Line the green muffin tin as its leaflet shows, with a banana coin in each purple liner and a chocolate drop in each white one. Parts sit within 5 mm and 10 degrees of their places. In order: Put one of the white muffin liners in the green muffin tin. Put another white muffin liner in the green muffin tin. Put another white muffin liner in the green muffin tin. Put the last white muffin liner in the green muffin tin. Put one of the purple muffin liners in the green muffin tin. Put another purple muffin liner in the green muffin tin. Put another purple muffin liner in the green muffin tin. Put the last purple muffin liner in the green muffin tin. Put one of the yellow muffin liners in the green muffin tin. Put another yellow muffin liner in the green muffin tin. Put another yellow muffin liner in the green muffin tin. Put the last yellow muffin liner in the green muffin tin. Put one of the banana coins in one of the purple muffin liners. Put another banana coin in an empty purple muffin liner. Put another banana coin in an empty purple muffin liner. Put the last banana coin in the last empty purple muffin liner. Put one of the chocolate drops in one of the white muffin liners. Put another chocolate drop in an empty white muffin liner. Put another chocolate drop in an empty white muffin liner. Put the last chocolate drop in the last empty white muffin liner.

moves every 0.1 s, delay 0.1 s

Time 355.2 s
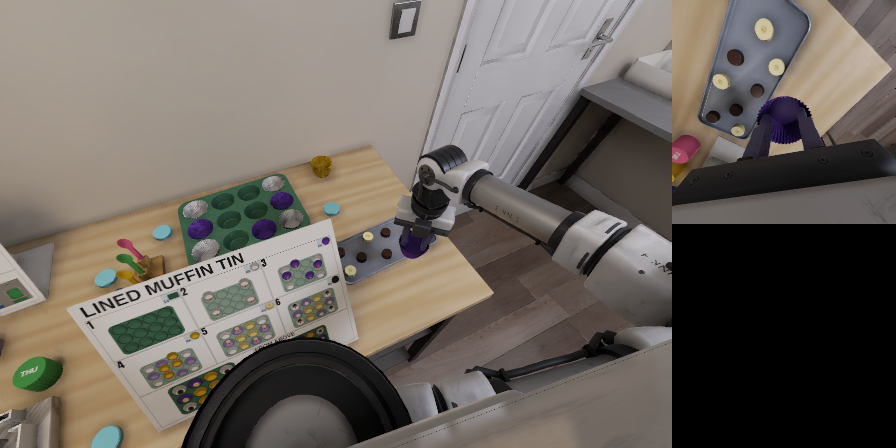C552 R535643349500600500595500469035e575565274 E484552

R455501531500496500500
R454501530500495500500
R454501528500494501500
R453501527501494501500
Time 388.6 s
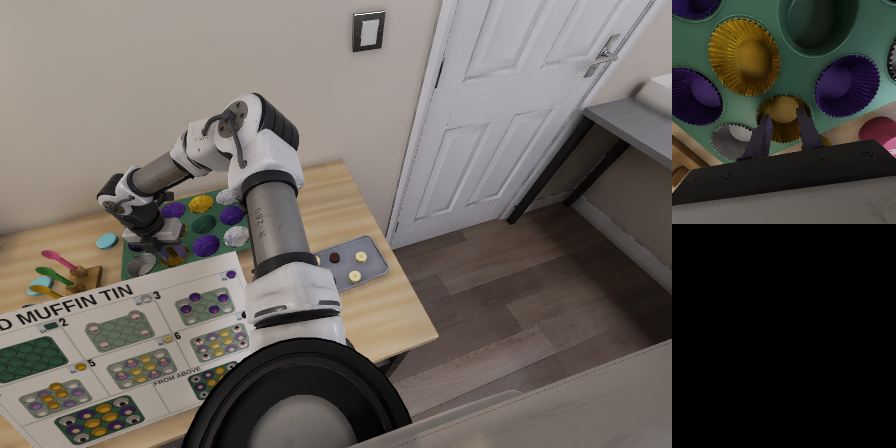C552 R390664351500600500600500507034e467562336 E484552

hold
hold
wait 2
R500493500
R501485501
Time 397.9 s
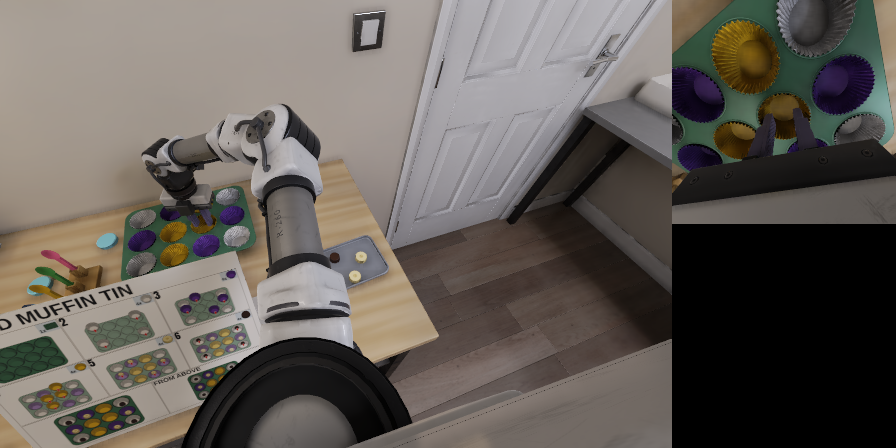C552 R402661377500600500600500507026e475566338 E484552

R523483492
R533487489500499500514e531477498
R540491486500497500500e537477496
R545493484500497500500e547487496
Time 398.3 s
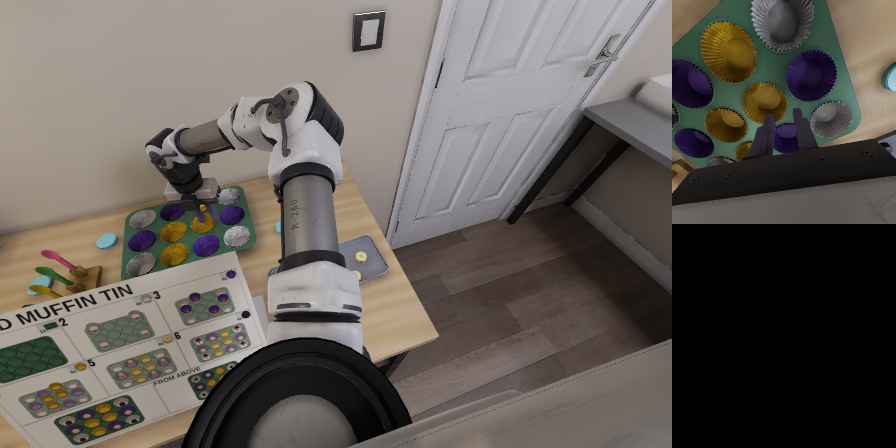C552 R413653373500600500600500508026e489555337 E484552

R546493484500496499500e549491494
R546494485499496499500e548495492
R546495484499495500500e549499490
R547496484499495500500e548498487
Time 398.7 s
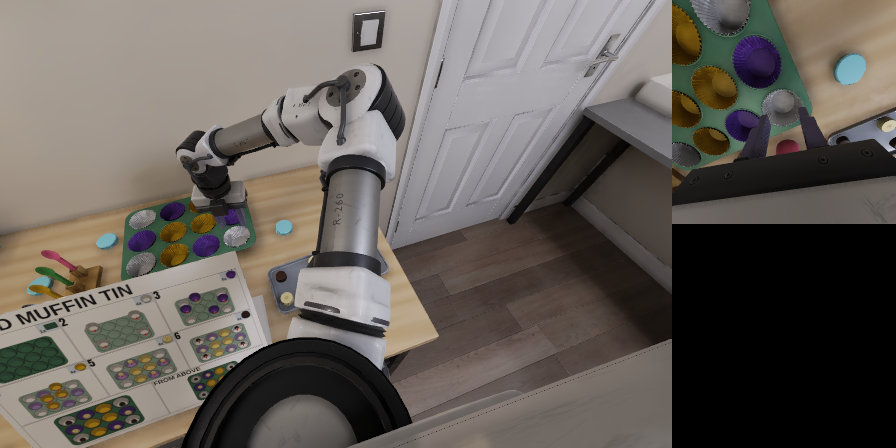C552 R433650366500600500599500514040e511552334 E484552

R547497484500495500500e547503485
R546498484500495499500e546503482
R546499484499495499500e541497479
R546499484499496500500e539494476
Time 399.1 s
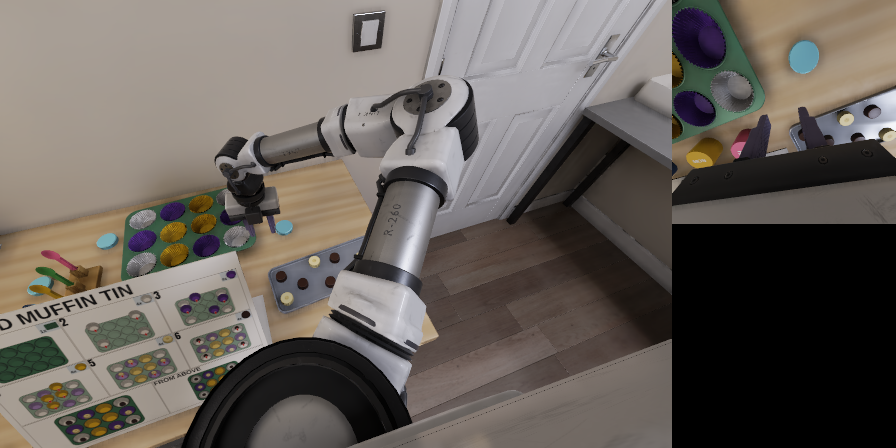C552 R451649359500600501598500521040e526553328 E484552

R546500484500497500500e545505473
R545503484500497500500e542509472
R539511487e531507477
R530518490
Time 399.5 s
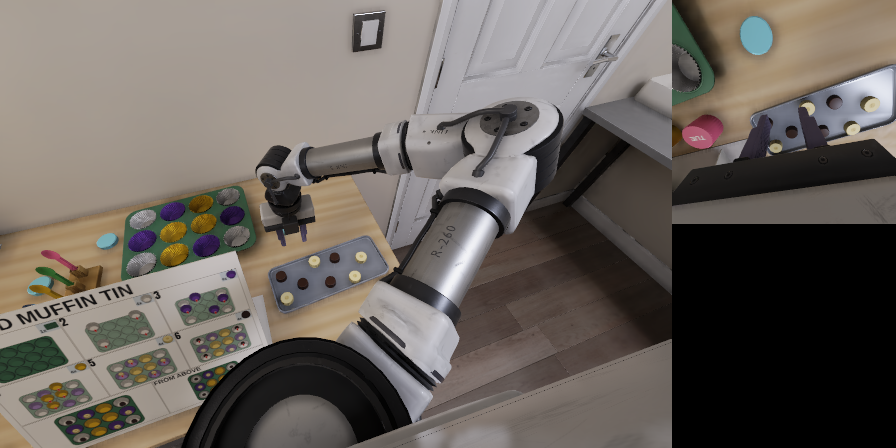C552 R473649352500600501596500527040e548554314 E484552

R519520493499499499500
R510518496
R505512499500500500500
R503507499
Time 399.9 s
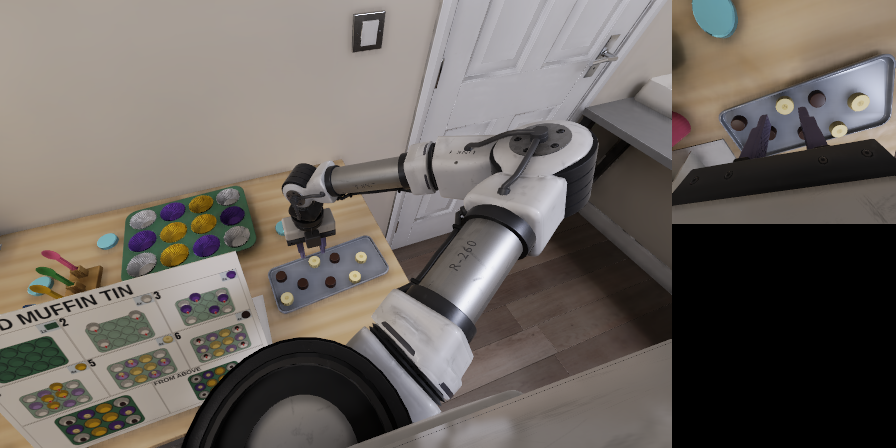C552 R480658349501600500596500528040e551557312 E484552

hold
hold
hold
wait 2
R499508500
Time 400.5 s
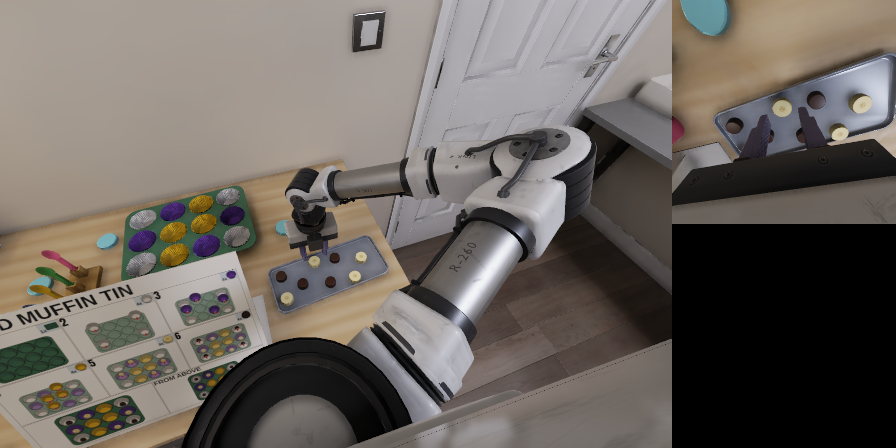C552 R481659349500600500596500527040e551558312 E484552

R497516500
R498517500
R499514500
R500509500
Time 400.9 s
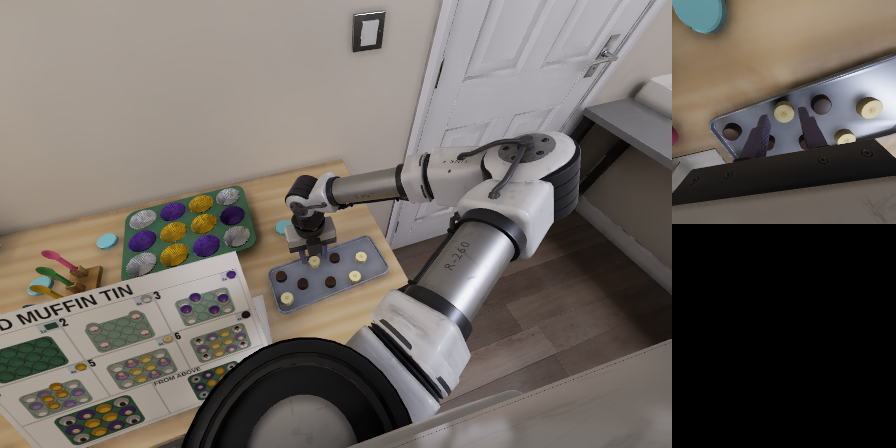C552 R480665349500600500596500527040e550562314 E484552

R500505501
hold
hold
R500500500500500500487
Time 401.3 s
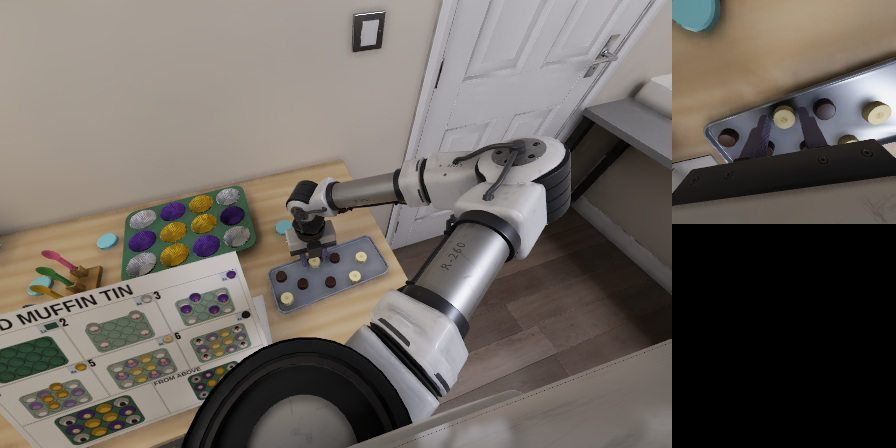C552 R480667349500600500596500527040e550563315 E484552

hold
hold
hold
hold
hold
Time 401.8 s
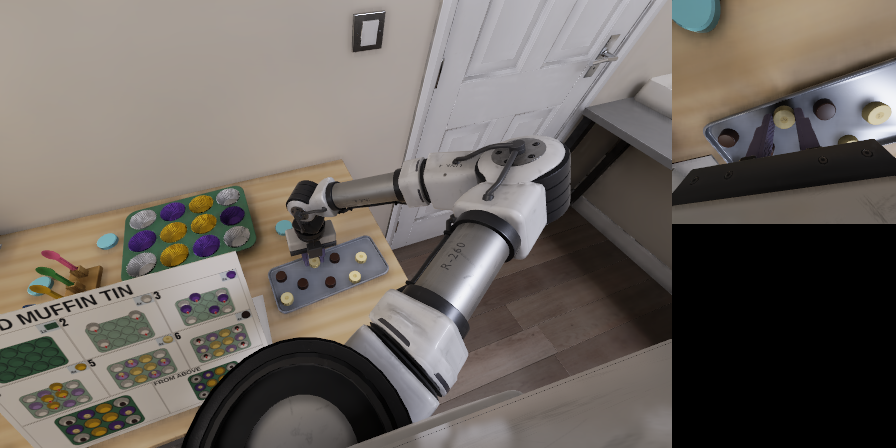C552 R480667349500600500596500527029e550563315 E484552

R500493499
R499486499
R497477500
R494470501
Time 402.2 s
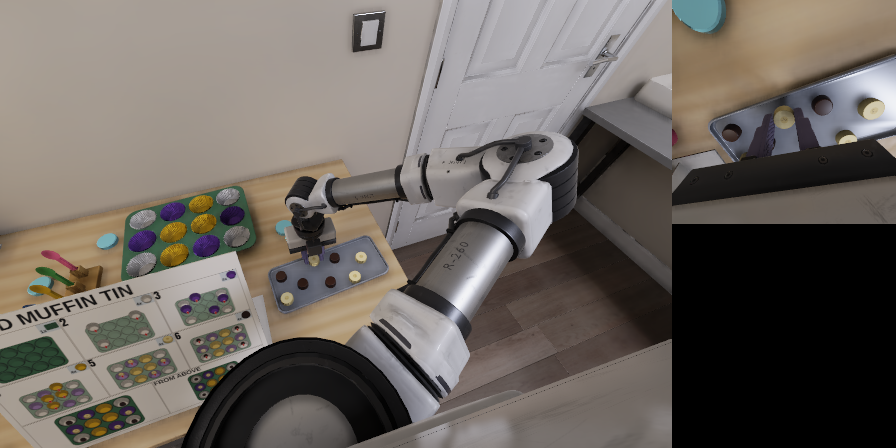C552 R480663349500600500596500527028e550561314 E484552

R485465502
R476464503
R465474505
R456488506
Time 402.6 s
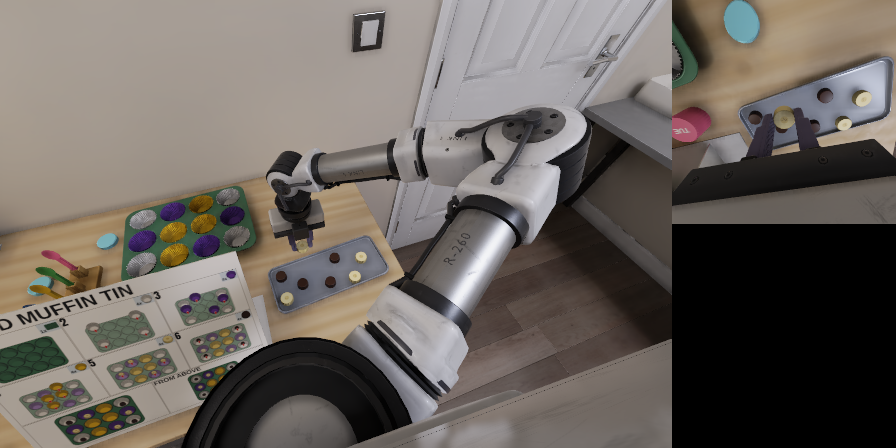C552 R472648350500600500596500527028e547553314 E484552

R452497506
R451501506
R451502506
R452502506
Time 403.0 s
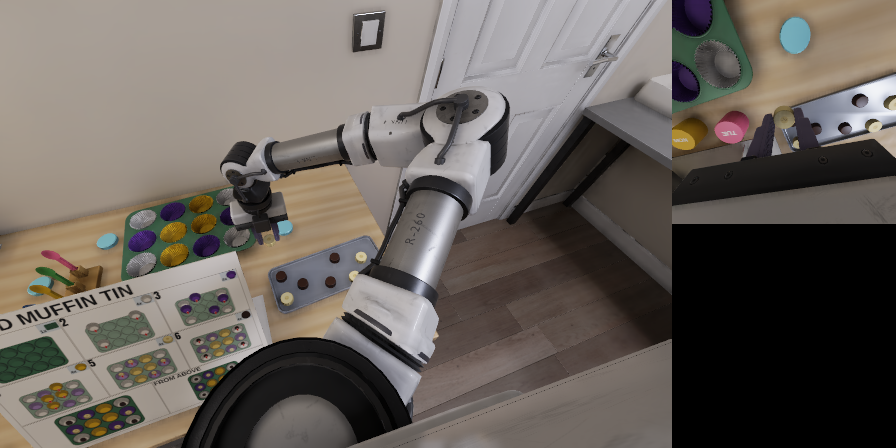C552 R448647353501600500596500527028e528555328 E484552

R452502507
R451503506
R452506506
R454510506
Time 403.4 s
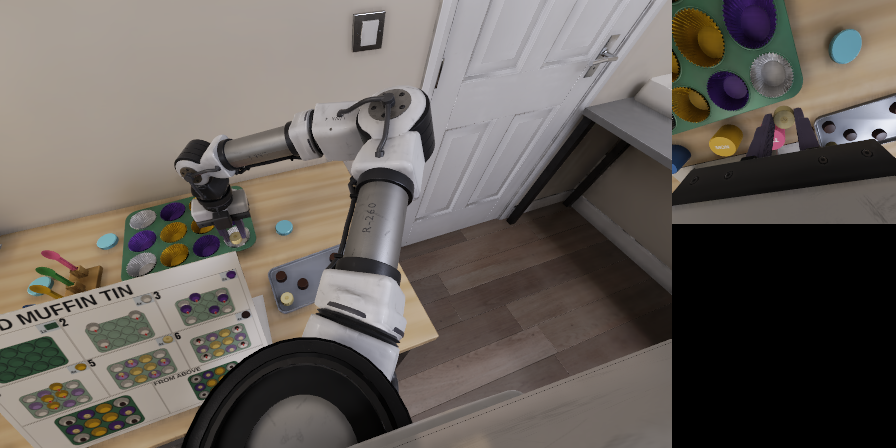C552 R427648356501600499596499527028e509560336 E484552

R458513505501500501500
R464514505
R474513504
R482510502
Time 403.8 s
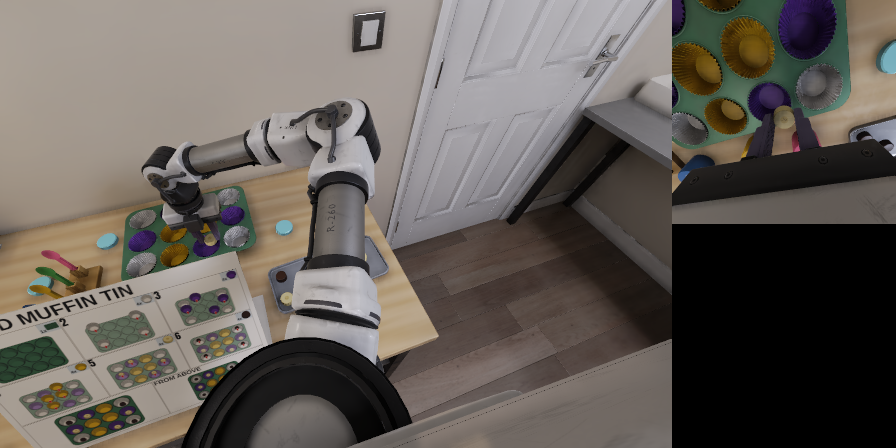C552 R412654358500600500596500527028e495566339 E484552

R489506502
R494504501
R498502500
hold
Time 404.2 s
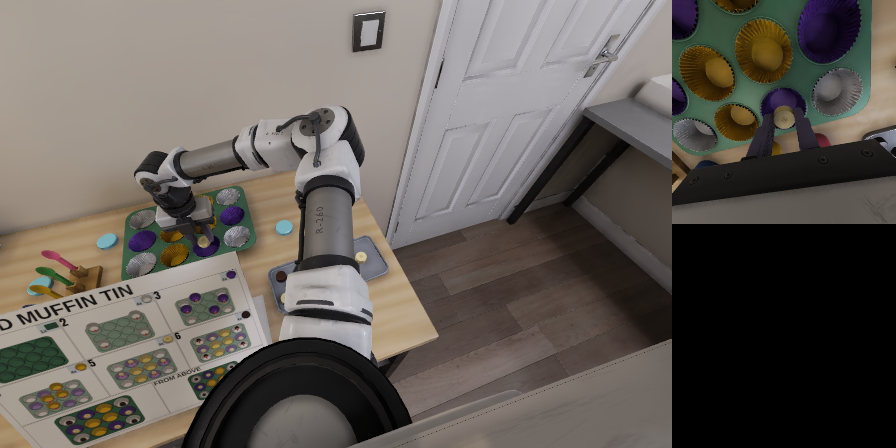C552 R408656358500600500596500527028e491568340 E484552

hold
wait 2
R500506500
R500512500
R500516500
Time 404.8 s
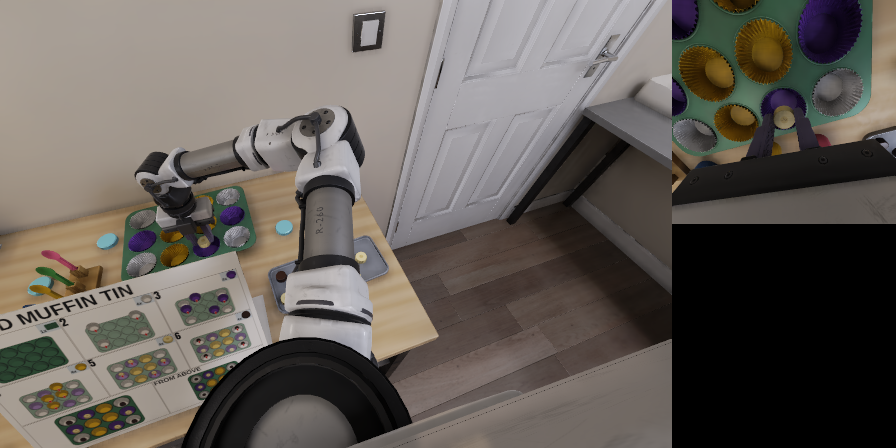C552 R408658359500600500596500527028e491569340 E484552

R500517500
R500514500
R500510500
R500505500
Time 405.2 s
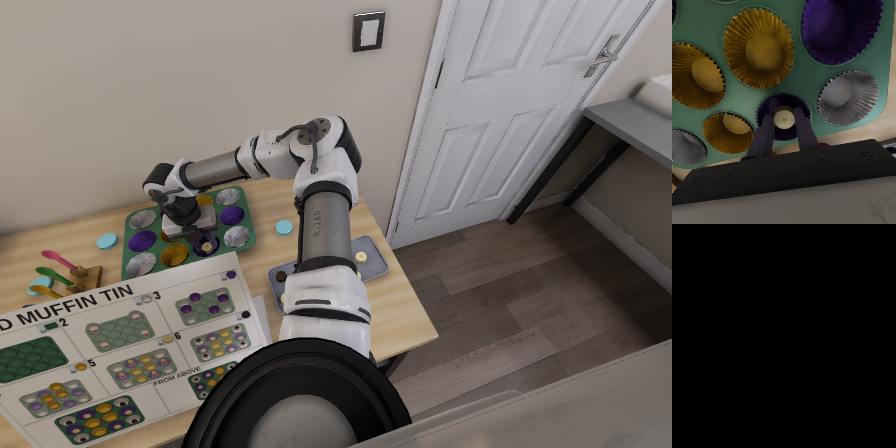C552 R409664358500600500596500527028e490572340 E484552

R500503500500500500503
hold
hold
R500500500500500500497
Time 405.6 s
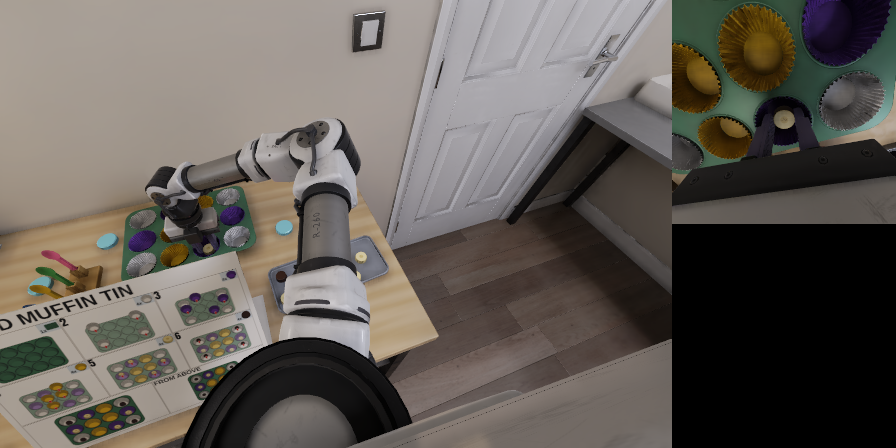C552 R409666359500600500596500527031e490573340 E484552

R500500500
hold
hold
hold
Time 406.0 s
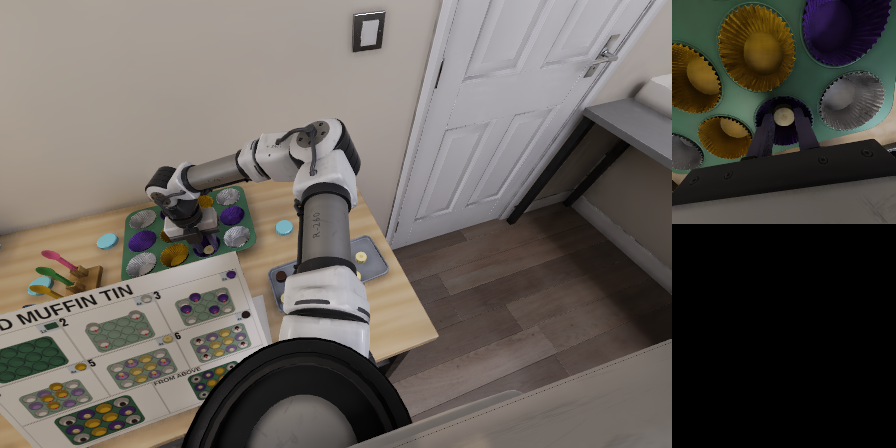C552 R409666359500600500596500527028e490573340 E484552

hold
R500492500
R500484500
R502477501500499500500
R507475502
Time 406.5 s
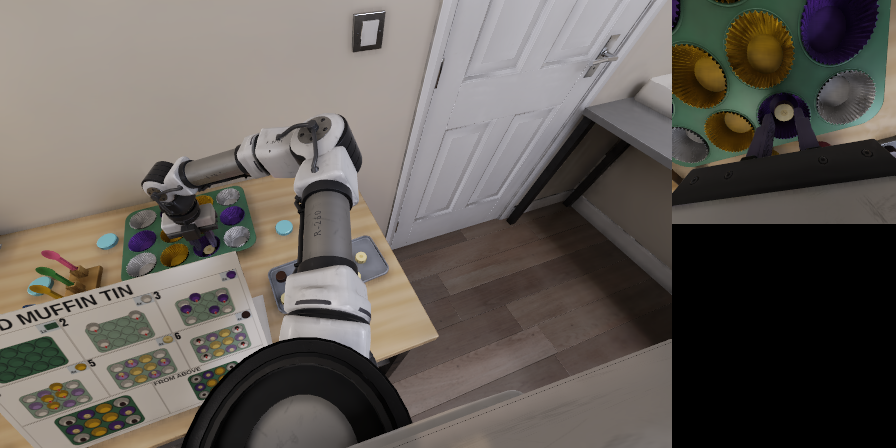C552 R409659359500600500596500528028e491569340 E484552

R519476506
R532480509500499500512
R542487509
R549494507499499500500
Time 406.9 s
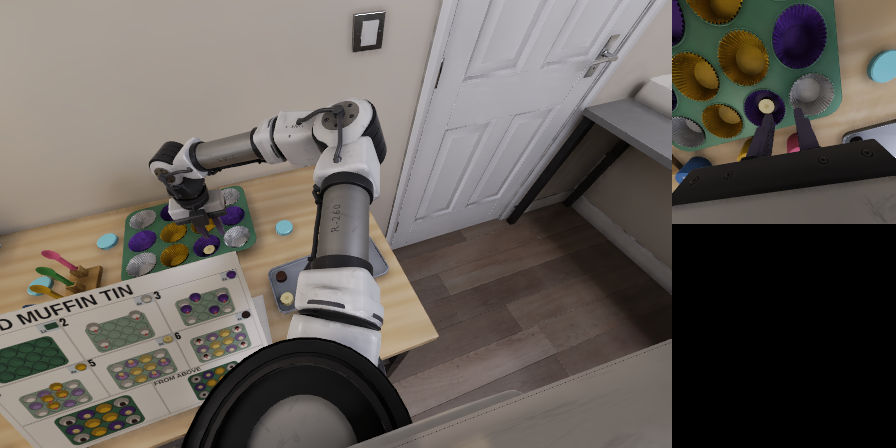C552 R421651362500600501596500529028e504563338 E484552

R551498505
R551500503500499499500
R551501500500499499500
R550502495500499500500
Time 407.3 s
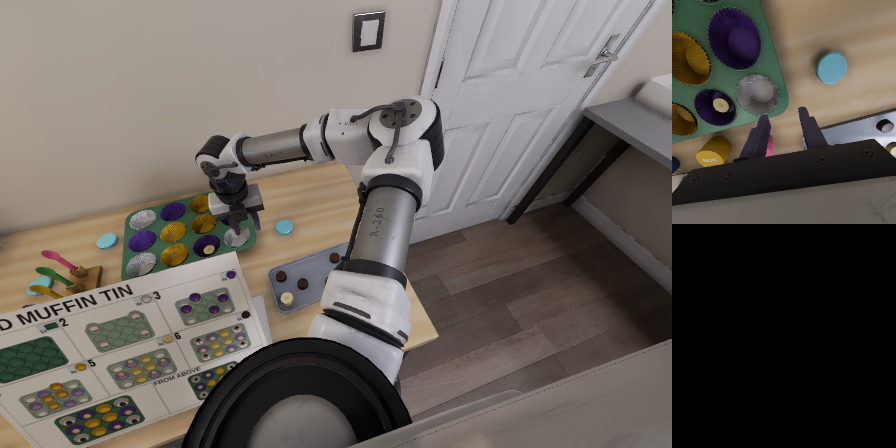C552 R444650363500600500595500530040e522560332 E484552

R546505483499499501500
R540507471499499501500
R536509464499499503500e537493474
R533509462498499504500e539496471
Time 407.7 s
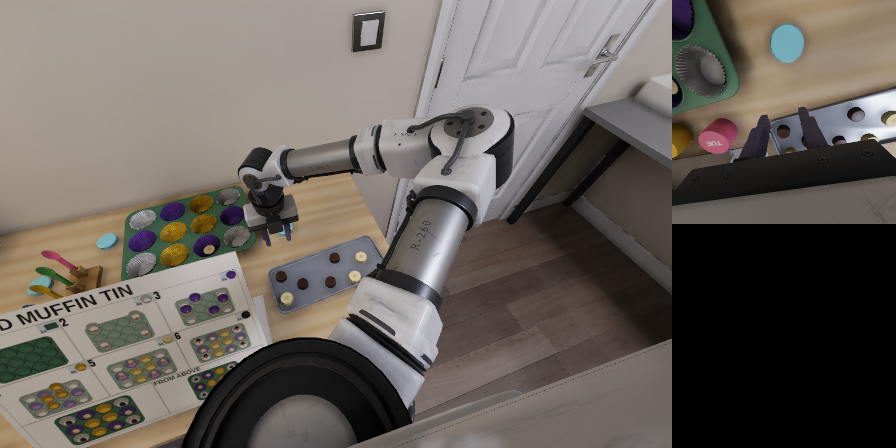C552 R462653352497600500595503532040e540558322 E484552

R526510458497499505500e535501472
R516512455497499505500
R505512456498499504500
R497510461499499503500
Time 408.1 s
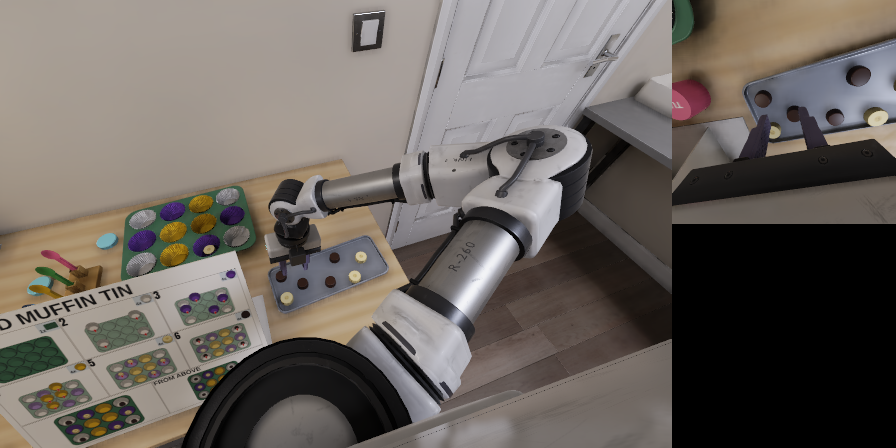C552 R469658333490599497594511533040e552559311 E484552

R491508471
R489506482
R491504490
R494501495
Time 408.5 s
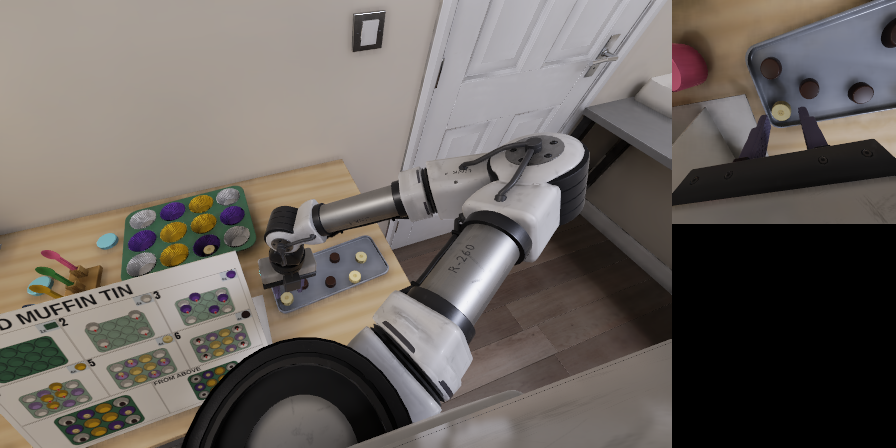C552 R465660324489599496593512534040e551561313 E484552

R498500498
hold
hold
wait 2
R497506500
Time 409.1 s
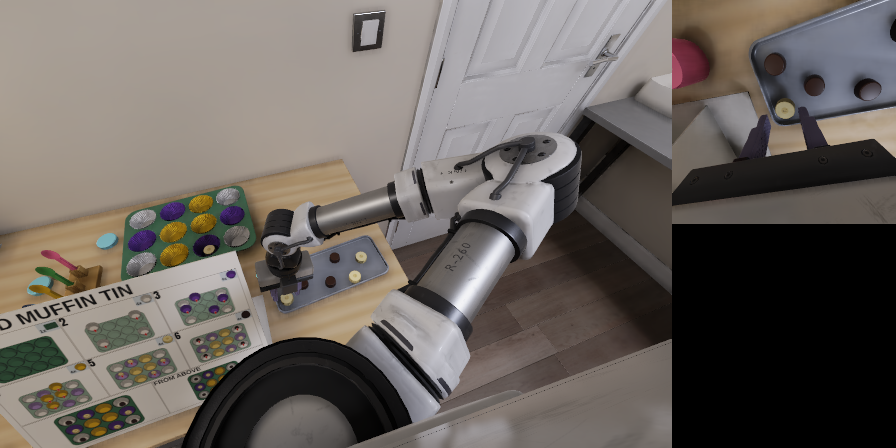C552 R465660323489599496593512534040e551561314 E484552

R496511499
R497512499
R499511500
R499507500
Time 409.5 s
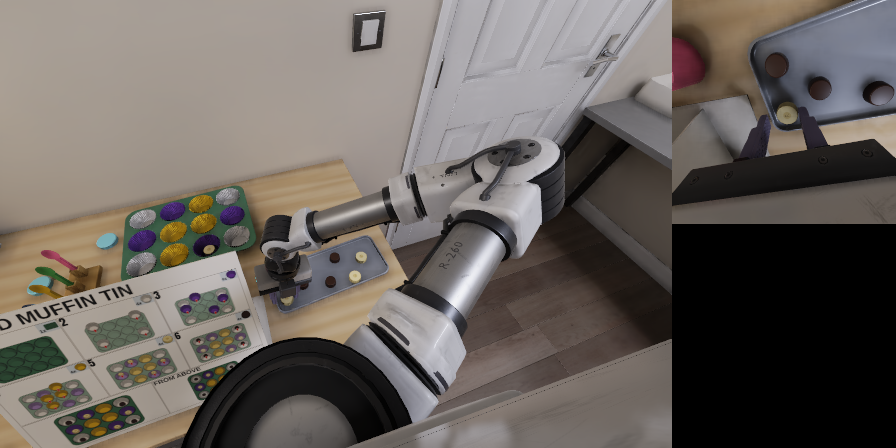C552 R463665323489599496593512534040e549564316 E484552

R500504500
R500502500
hold
hold
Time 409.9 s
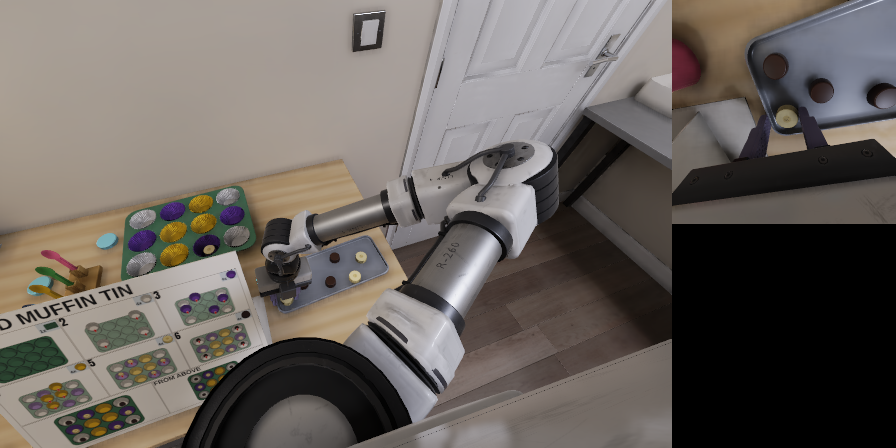C552 R463666323489599496593512534040e549565316 E484552

R500500500500500500486
hold
hold
hold
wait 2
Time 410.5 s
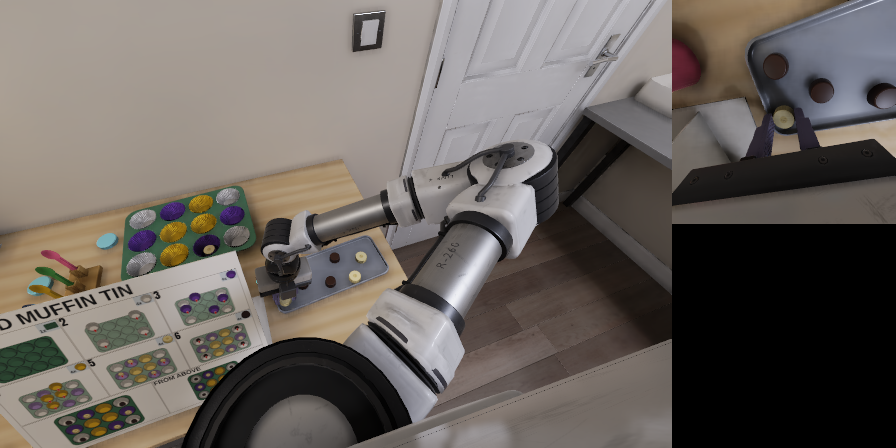C552 R463666323489599496593512534028e549565316 E484552

R501494500
R504487501
R508480506
R512477513
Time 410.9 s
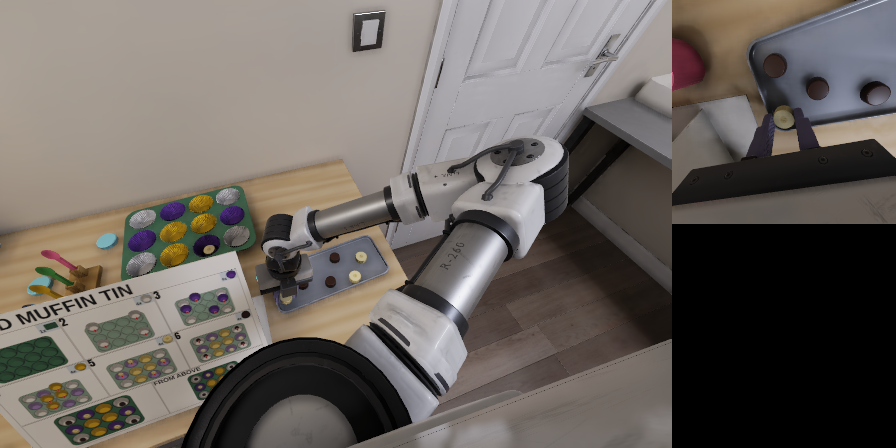C552 R465663323489599496593512534028e550563315 E484552

R513478525
R511482536501500499500
R503484543502500496500
R493486545502500495500
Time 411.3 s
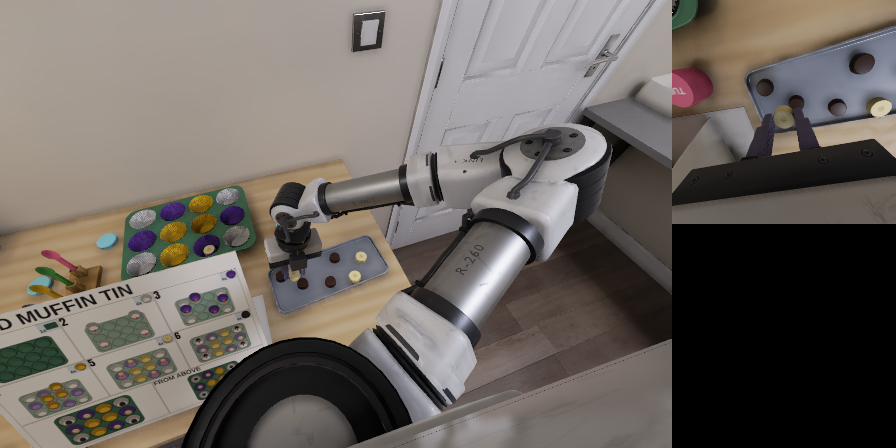C552 R469653338491600497594509534028e551555312 E484552

R483489544502500494500
R477492543502500494500
R474495541502500496500
R472496540501500498500
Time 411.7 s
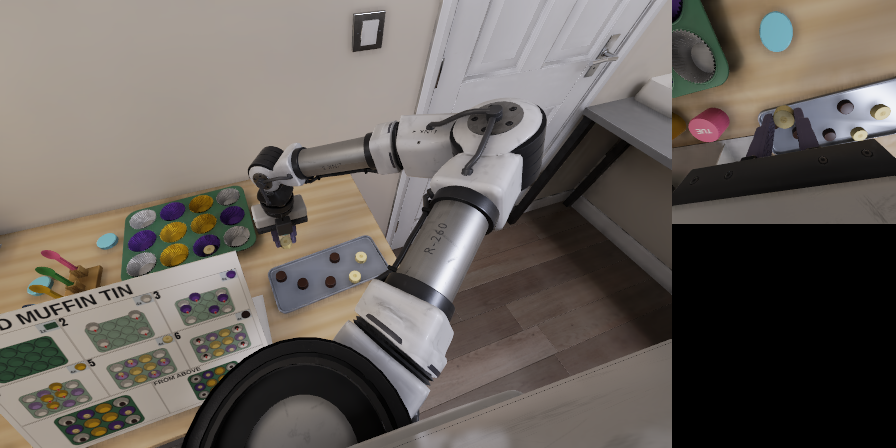C552 R461649357499600499594501534028e537555323 E484552

R470496538501500499500
R467498535
R463500531
R459501526
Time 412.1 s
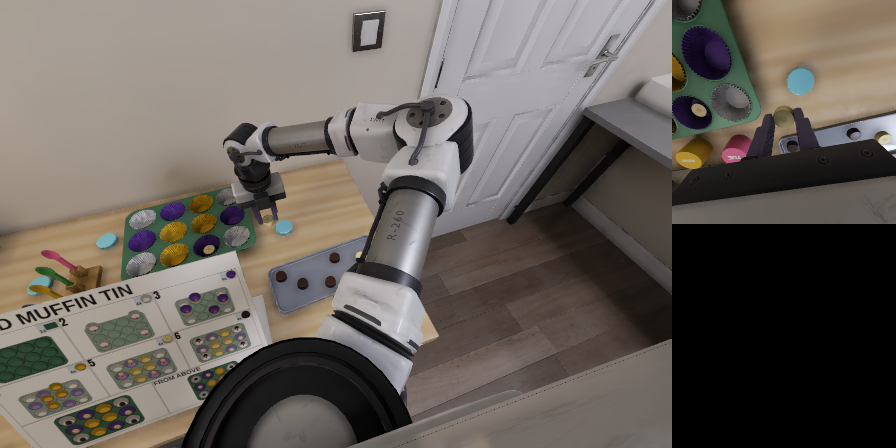C552 R448648371500600500594500534028e526559330 E484552

R457502523
R457504522
R461507518
R466511513
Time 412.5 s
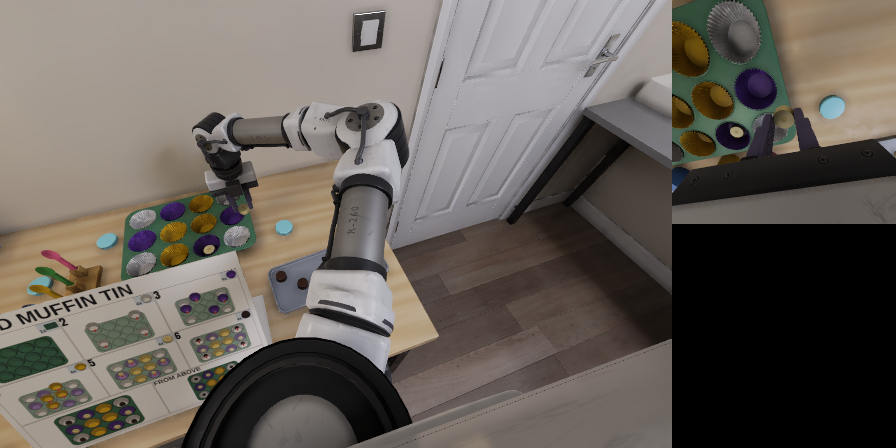C552 R428650382500600500594500534028e503566338 E484552

R475513507
R484513503
R491509502
R495505501
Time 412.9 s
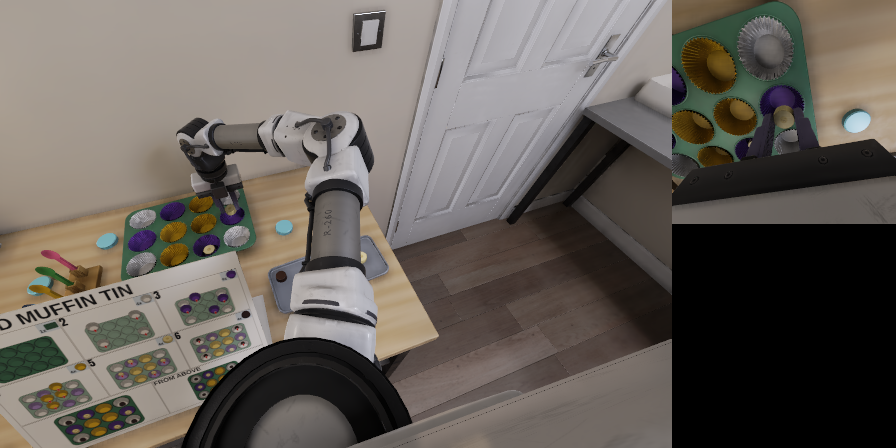C552 R421655384500600500594500534028e495570340 E484552

R498502500
R500501500
hold
hold
hold
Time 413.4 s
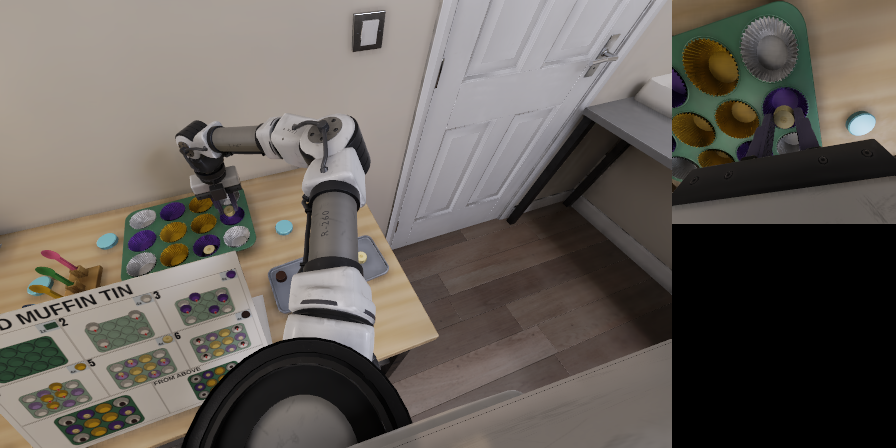C552 R420656384500600500594500534028e494571340 E484552

R501506500
R502512500
R501517500
R500518500
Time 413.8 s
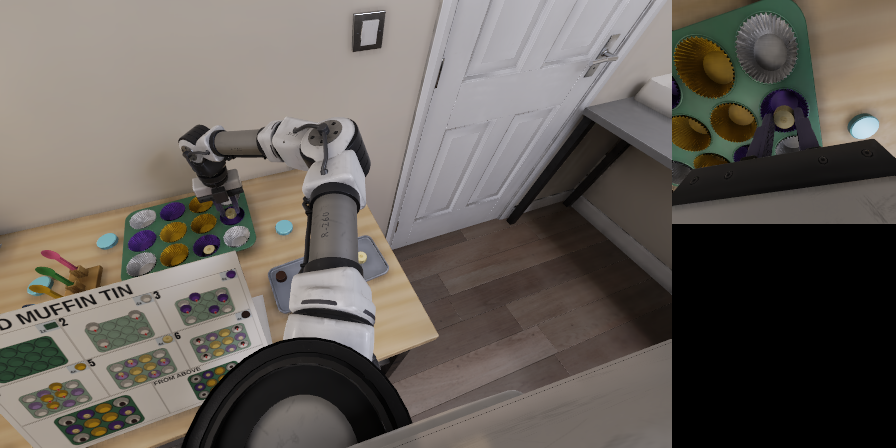C552 R420659384500600500594500534028e494572340 E484552

R500515500
R500510500500499500500
R500506500
R500503500500500500503
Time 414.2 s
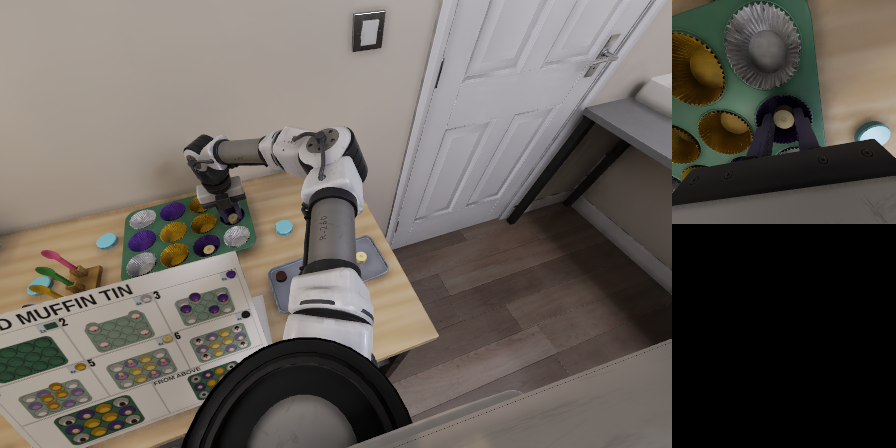C552 R420665384500600500594500535028e493576340 E484552

hold
hold
hold
R500500500500500500497
